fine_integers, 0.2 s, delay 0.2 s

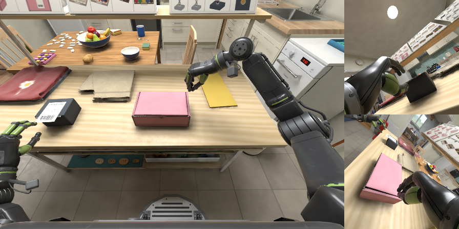R 543 -86 944, 6 17 -98, 26 95 17, 0, tips 15 44 123, 21 55 126, 4 52 125, -12 51 122, -28 53 109. L 367 519 889, 94 8 -34, -34 -3 -94, 31, tips 15 -24 124, 24 -70 125, 6 -70 126, -10 -40 66, -22 -39 60. Base. Head 0 50. Camera 98 1 1302, 64 0 -77, 0 -100 0
54338,-8570,94404,4072,30695,2675,0,1455,4423,12310,2140,5483,12565,366,5172,12515,-1244,5057,12164,-2774,5297,10935,36693,51949,88926,-15085,13925,-9713,3082,1530,-2408,12438,2360,-6997,12515,628,-6984,12557,-976,-4003,6602,-2164,-3917,5956,0,0,0,-5,8726

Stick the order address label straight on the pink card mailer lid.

54346,-8568,94398,4073,30699,2667,0,1553,4614,12310,2120,5354,12527,366,5072,12415,-1244,5050,12165,-2769,5302,10934,39862,52182,87701,-15040,14002,-9768,2887,1530,-2508,12438,2360,-6897,12515,627,-6924,12512,-977,-4004,6614,-2149,-3918,5962,1,-4,-4,-10,8724
